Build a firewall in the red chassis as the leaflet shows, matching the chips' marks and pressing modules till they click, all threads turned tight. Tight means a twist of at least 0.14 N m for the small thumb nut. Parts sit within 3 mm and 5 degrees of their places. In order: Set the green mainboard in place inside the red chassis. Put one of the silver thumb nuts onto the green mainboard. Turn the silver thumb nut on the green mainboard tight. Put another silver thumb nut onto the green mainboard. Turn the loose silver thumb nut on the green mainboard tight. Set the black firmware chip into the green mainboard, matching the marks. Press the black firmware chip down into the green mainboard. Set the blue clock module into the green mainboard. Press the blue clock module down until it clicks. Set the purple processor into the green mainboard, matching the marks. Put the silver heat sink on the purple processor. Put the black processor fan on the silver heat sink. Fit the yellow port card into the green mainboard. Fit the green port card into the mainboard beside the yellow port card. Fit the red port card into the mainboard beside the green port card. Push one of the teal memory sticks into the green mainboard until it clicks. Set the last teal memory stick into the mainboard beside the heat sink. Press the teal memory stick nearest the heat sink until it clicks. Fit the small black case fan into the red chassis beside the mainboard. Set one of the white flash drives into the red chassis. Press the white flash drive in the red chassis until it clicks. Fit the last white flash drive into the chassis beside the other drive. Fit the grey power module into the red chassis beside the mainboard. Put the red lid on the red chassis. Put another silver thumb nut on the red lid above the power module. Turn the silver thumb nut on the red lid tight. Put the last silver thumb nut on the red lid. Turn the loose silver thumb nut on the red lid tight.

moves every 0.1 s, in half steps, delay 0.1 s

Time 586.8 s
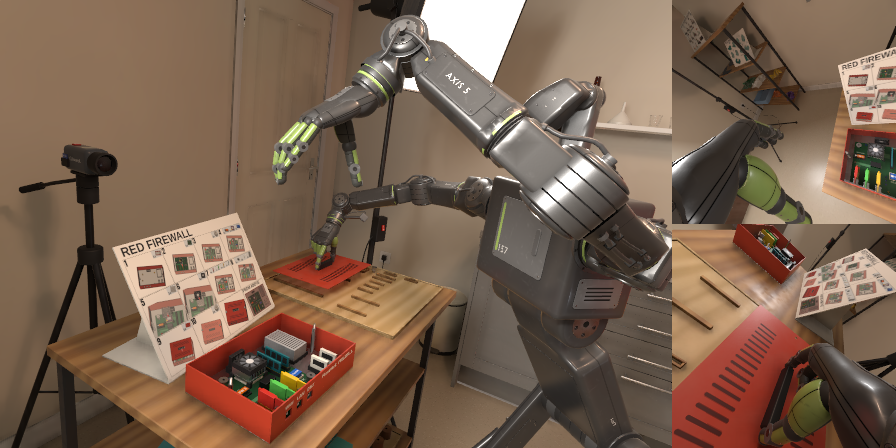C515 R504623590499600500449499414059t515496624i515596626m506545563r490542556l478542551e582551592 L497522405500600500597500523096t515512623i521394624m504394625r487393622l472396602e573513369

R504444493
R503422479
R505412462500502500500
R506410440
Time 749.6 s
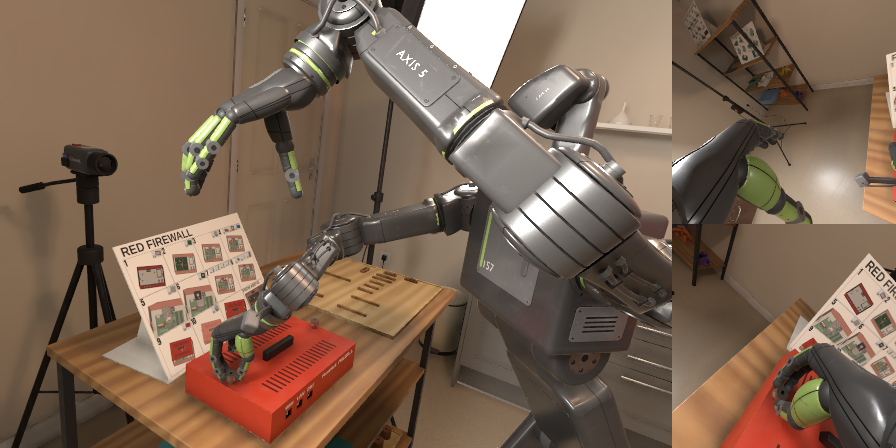C515 R465618416499600499409500541010t510533623i524557625m505559625r490542556l478542551e513566480 L477522371500600500597500523096t515512623i521394624m504394625r487393622l472396602e552514337

hold
R503496503500500500500t511522492
Rt505511497i499496498m500494497
Rt499500500i499500500m500501500r501500500
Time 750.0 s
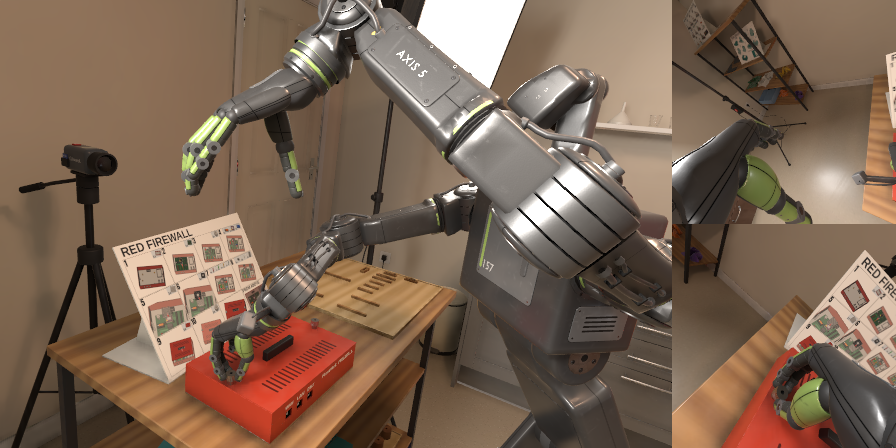C515 R465618416499600499409500542010t511533624i524558625m505558625r490543556l478542551e513566480 L477522372500600500597500523096t515512623i521394624m504394625r487393622l472396602e552514336

R503496503500470500500t499498500i500502500m500503500
R501496501500426500500t500496500i500504500m500504500e494486568
R500498503500398500500t502495500i500506500m500506500r500498502l500499502
R503498503500390500500t504496500i500506500m501505500r499499504l500499503
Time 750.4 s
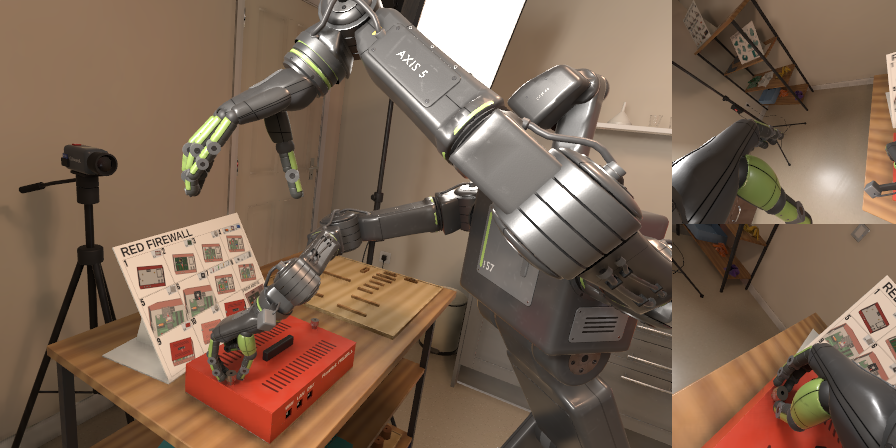C515 R465618416499600500400499497019t510529624i524562625m505563625r491543556l478541551e512564492 L477522371500600500597500523096t515512623i521394624m504394625r487393622l472396602e552514337

R504498501500396500500t504498500m501503500r499499504l501498506e504480569
R503498500499406499500t503500500r500499507e501470547
R500498500499418499500l500500503
R500498500497448500500r500499504l500500502
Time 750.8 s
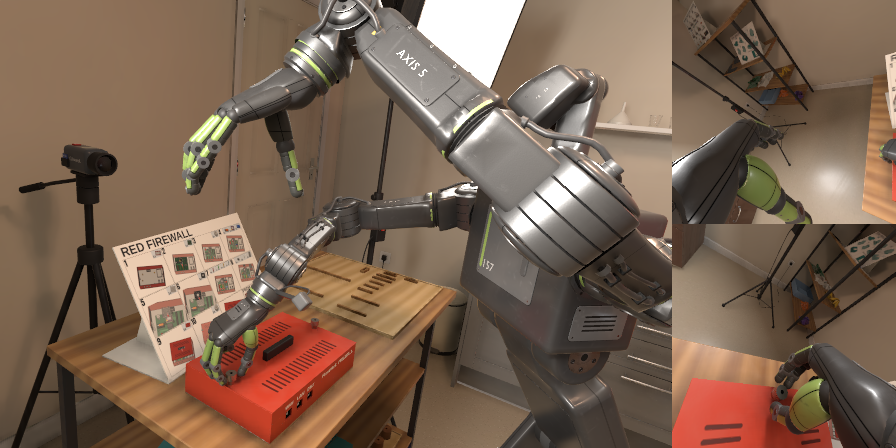C515 R465618416500600500426500433024t514527624i524566625m506566625r490541564l478540557e513559503 L477522372500600500597500523096t515512623i521394624m504394625r487393622l472396602e552514337

R503498500499480501500r500500502l500500502
Rl501499502
Rr500500501
Rt501503500i500497500m500495500
hold
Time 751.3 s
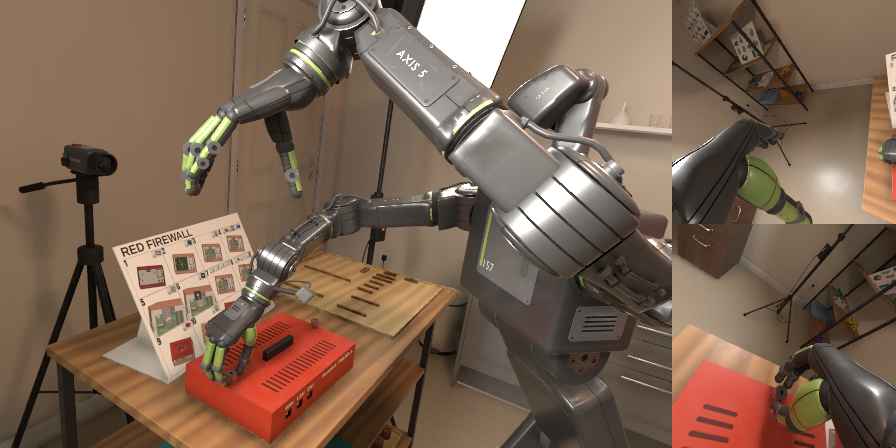C515 R465618416499600500432500427024t514527624i524566625m506566625r490540566l479539559e513559504 L477522372500600500597500523096t515512623i521394624m504394625r487393622l472396602e552514337

Rt501503501i500496501m500495500
Rt500503501i500496501m500495500
Rt500503500i500496500m500495500
Rt500500499i500493500m500499500
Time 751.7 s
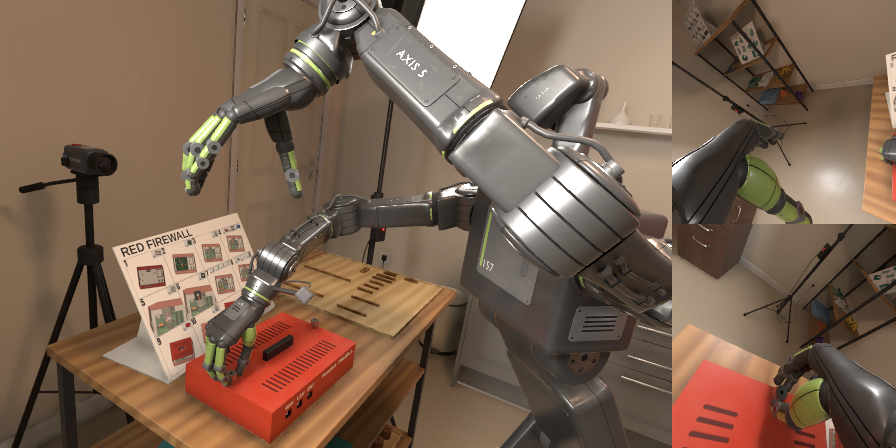C515 R465618416499600500432500427016t515530625i524561626m506560626r490540566l479539559e513559504 L477522372500600500597500523096t515512623i521394624m504394625r487393622l472396602e552514337

Rt500500499i500493499m500500499
Rt500505499i499498499m500497498
Rt501515496i498496497m499492497r500500498l500500499
Rt502517495i498495497m499491497r500500497l501500497
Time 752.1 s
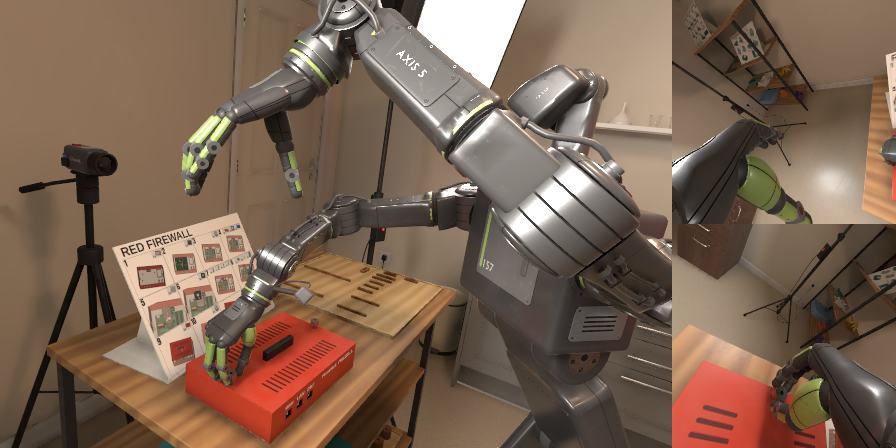C515 R465618416500600500432500427014t515530624i524558626m506560625r490540566l479539559e513559504 L477522372500600500597500523096t515512623i521394624m504394625r487393622l472396602e552514337

R501496501500504500500t502518494i498493497m499491496
R501498501499532499500t502518494i498491497m500490496r500500497l501501497
R501498501499568499500r500500497l501500497
R501496501500590500500
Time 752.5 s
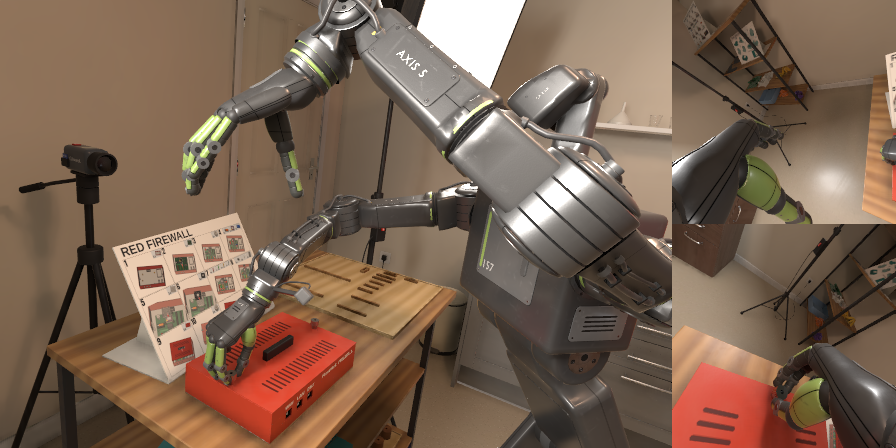C515 R465618416500600499421500439011t513533624i524559625m506559625r490540562l479539556e513561502 L477522372500600500597500523096t515512623i521394624m504394625r487393622l472396602e552514337

R500498503500602500500t505517495r500500497l500500498
R500498503500610500500t507517495l500500498
R500498503501614499500t508519494m499489495r500501497e497512400
R503498503501592499500t510521493i498491497m499489495l500501498
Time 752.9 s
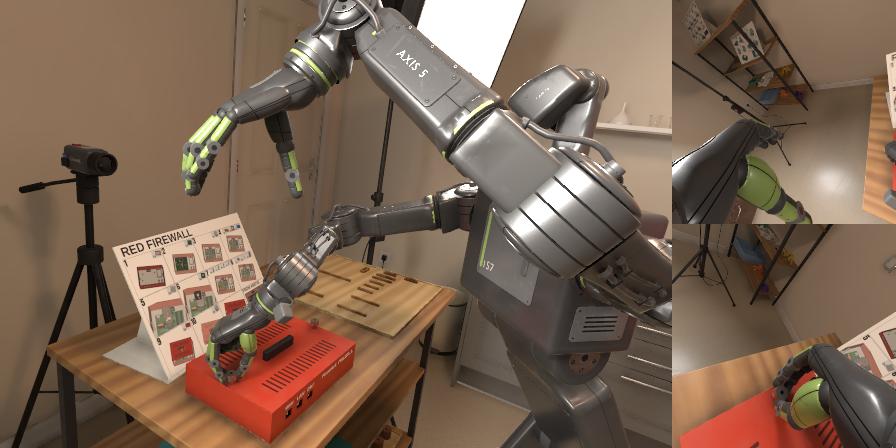C515 R465618417500600498401500511010t509533623i524558625m506558626r490540559l479539553e512565486 L477522372500600500597500523096t515512623i521394624m504394625r487393622l472396602e552514337

R504496498501548501500t512524491i498489496m499490495r500501498
Rt513524491i497487495
Rr499501499l500501499
Rt515523491r499501499
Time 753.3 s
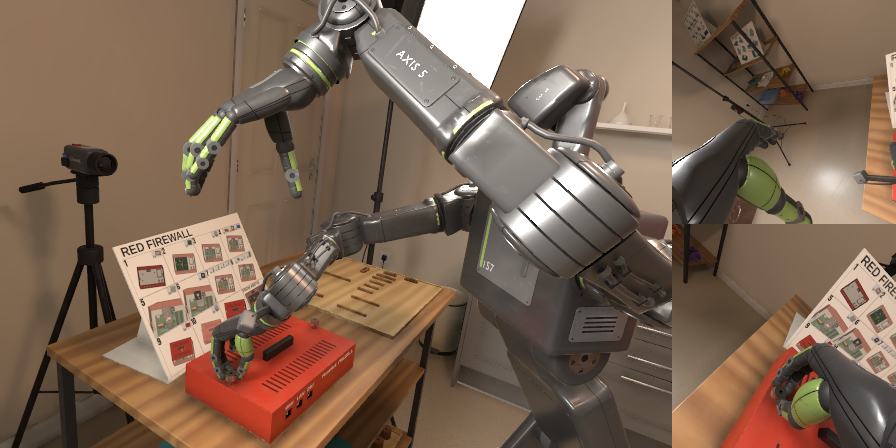C515 R465618417499600499409500542007t508535623i524558625m505555624r491541557l479540551e512565480 L477522372500600500597500523096t515512623i521394624m504394625r487393622l472396602e552514337

R501496499t509513496i498492497m500496498
Rt501501500i500499500m500499500r501499500l500499500
Rt500498500i501502500m500502500l500499501
Rt500496500i500504500m500504500
Rt503494500i500507500m500509500r500500502l501500502
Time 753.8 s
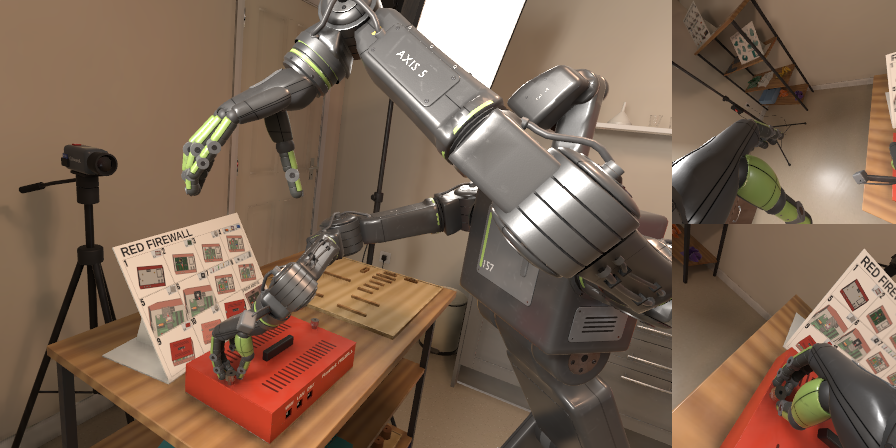C515 R465618417499600499409500542011t507533623i525560626m505556624r491541557l478540551e512565480 L477522372500600500597500523096t515512623i521394624m504394625r487393622l472396602e552514337

Rt506494501m500510501r499499502l501498503
Rt507496501m501508501r499500505l501499505
Rt505499501i499501500m501503501r500499504l500499503
R503490503m501500500r500500503l500499503
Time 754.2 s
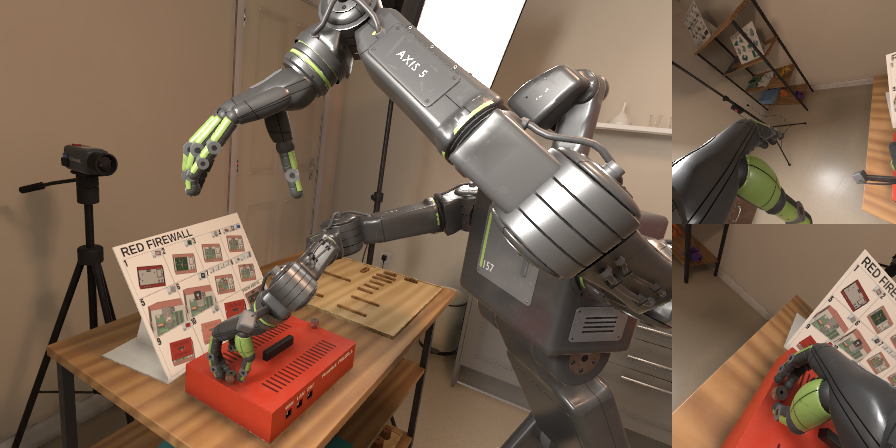C515 R465618417500600499409500542025t513527624i525566626m506567625r490540561l479539555e512565480 L477522371500600500597500523096t515512623i521394624m504394625r487393622l472396602e552514337

R503470503t501501500r500500502l500500502
R501462501r500500502
R501476501r500500502l500500501
Rr500500502l500500502
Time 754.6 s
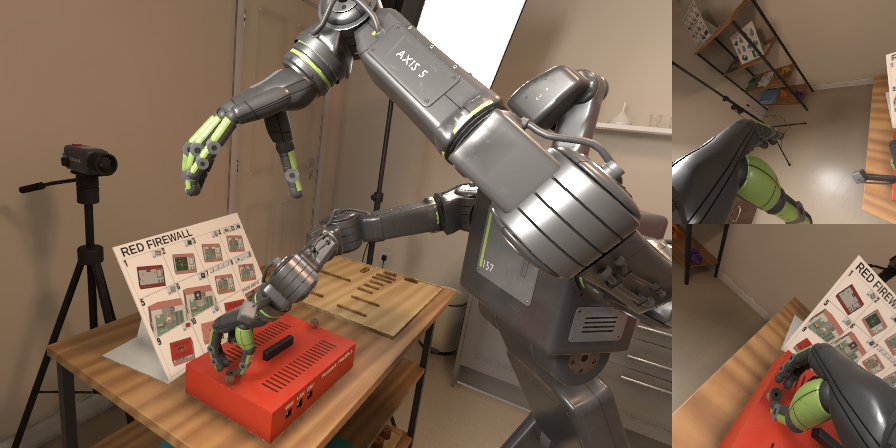C515 R465613417500600499409500542024t515527624i524566626m507566625r490540564l479539558e511563481 L477522372500600500597500523096t515512623i521394624m504394625r487393622l472396602e552514337

R501498501r500500502
hold
R501488501t500489500i500511500m500511500
R501464501t500477500i500523500m500523500
R507442504t500467500i500533500m500533500
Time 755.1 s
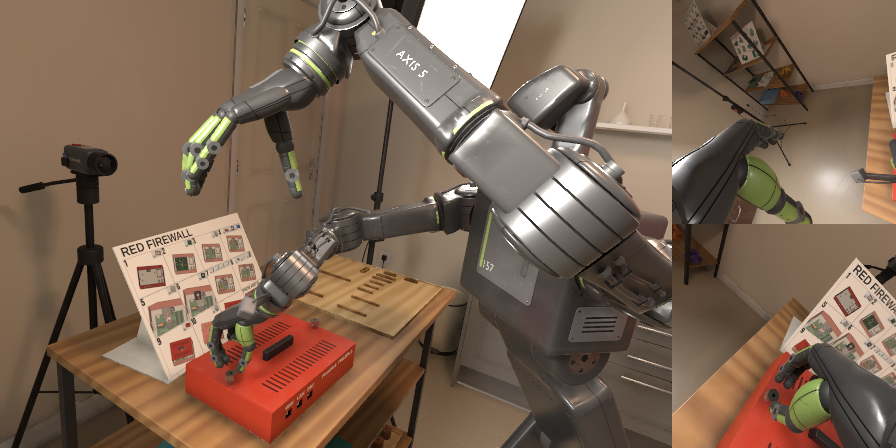C515 R465611417500600499409500542034t515523624i524572626m507571625r490540566l478538560e511562481 L477522372500600500597500523096t515512623i521394624m504394625r487393622l472396602e552514337

R520428510t501472499i500527499m500530500e492466512
R532422518t501480498e492466520
R543420524t500491498i500507498e493458529
R548426528e491438530
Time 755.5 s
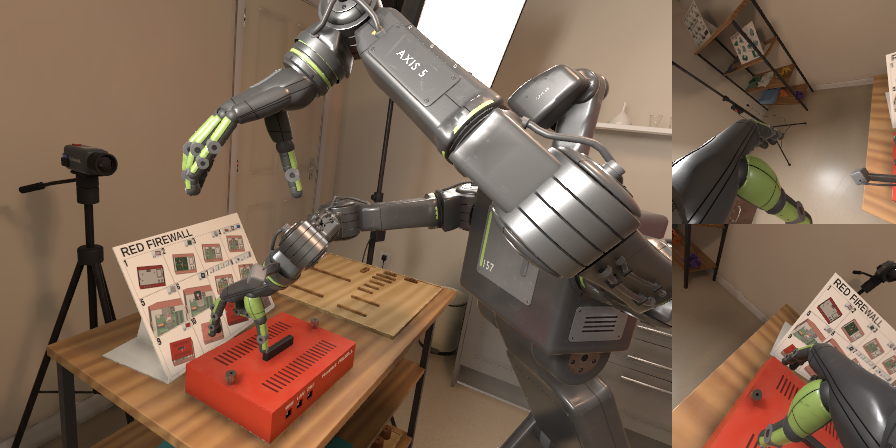C515 R470596419499600499409500542096t515490623i524603625m507605626r490540566l478538560e509554485 L477522372500600500597500523096t515512623i521394624m504394625r487393622l472396602e552514336

R545434525e494432530
R539446522i500501500e495434523
R530456517e499442518 Le499500504
R522472512e502460510
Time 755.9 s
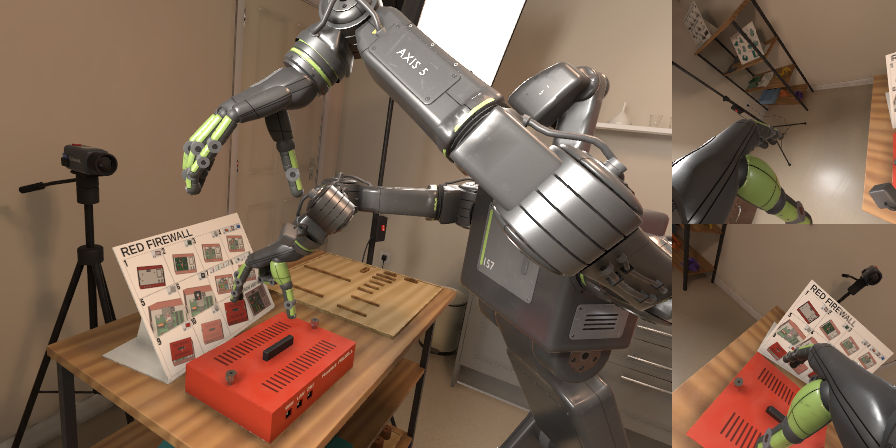C515 R478583424499600499409500541096t515488623i524606624m507606626r490540566l478538560e509540491 L477522372500600500597500523096t515512623i521394624m504394625r487393622l472396602e552514337

R510482507
hold
hold
R503500500
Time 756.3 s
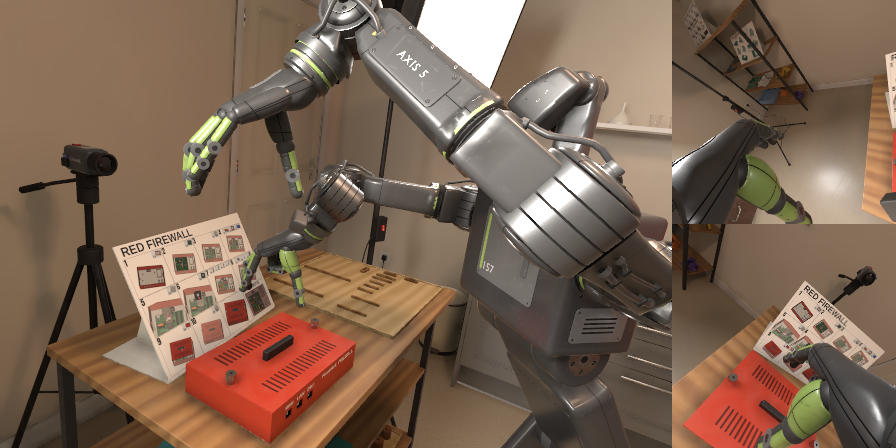C515 R480580425500600499409500542096t515488623i524606624m507606626r490540566l478538560e509537492 L477522372500600500597500523096t515512623i521394624m504394625r487393622l472396602e552514337

hold
hold
hold
hold
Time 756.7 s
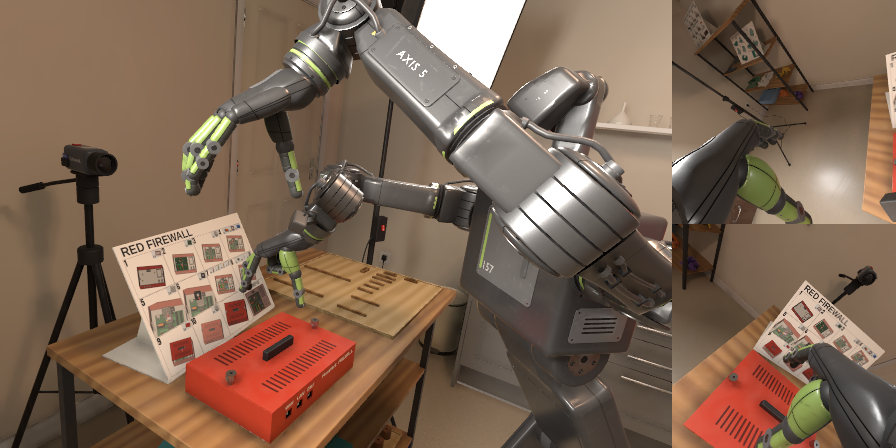C515 R480580425500600499409500542096t515488623i524606624m507606626r490540566l478538560e509537492 L477522372500600500597500523096t515512623i521394624m504394625r487393622l472396602e552514337

hold
hold
hold
hold
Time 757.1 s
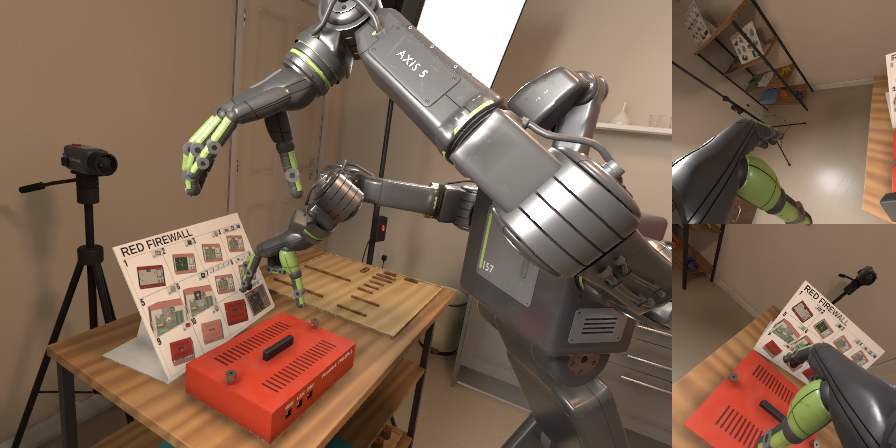C515 R480580425500600499409500542096t515488623i524606624m507606626r490540566l478538560e509538492 L477522372500600500597500523096t515512623i521394624m504394625r487393622l472396602e552514337

hold
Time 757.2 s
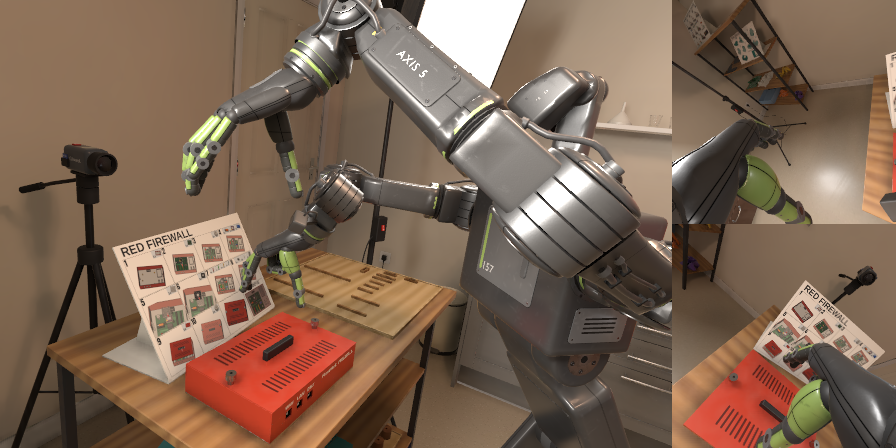C515 R480580425500600499409500542096t515488623i524606624m507606626r490540566l478538560e509538492 L477522372500600500597500523096t515512623i521394624m504394625r487393622l472396602e552514337

hold
hold
hold
hold
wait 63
done
